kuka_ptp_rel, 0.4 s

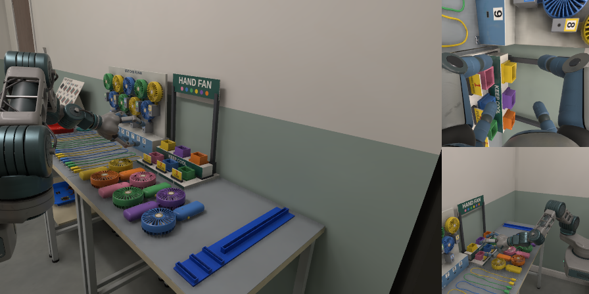R joints 40 -107 48 90 58 -4 86, 650 266 159, 94 5 -34, 28 -69 67, 98, tips 0 -59 157, 58 0 157, 0 58 157, -59 0 157. Torso joints 547. Base. Camera 91 -762 464, 70 65 -30, 69 -72 7

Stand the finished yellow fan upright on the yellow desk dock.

PTP_REL {A1 -0.38, A2 2.52, A3 -5.31, A4 0.09, A5 -7.75, A6 9.82, A7 -3.09}
GRIP(104.9)
SET_thumb({thumb_x 0.0, thumb_y -3.2, thumb_z 0.0})
SET_index({index_x 3.6, index_y 0.0, index_z 0.0})
SET_middle({middle_x 0.0, middle_y 3.6, middle_z 0.0})
SET_ring({ring_x -3.2, ring_y 0.0, ring_z 0.0})
SET_base({forward 0.0, left 0.0, turn_left 0.05})
